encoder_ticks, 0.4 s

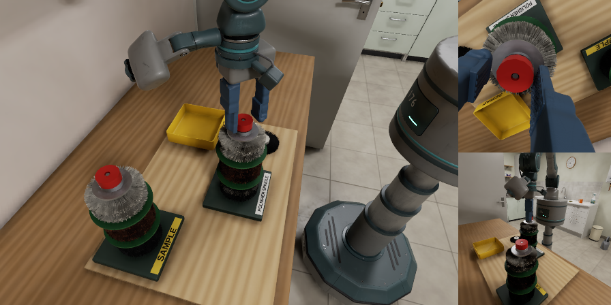R joints -21 47 81 1 50 77, 634 239 1104, 1 1 -100, 82 57 1, 46. Torso joints 387. Camera 604 626 1443, 7 -67 -74, -99 -11 1
1805,2587,2975,2055,2620,2919,46,387

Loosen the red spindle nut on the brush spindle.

1819,2583,2983,2044,2618,3493,46,387
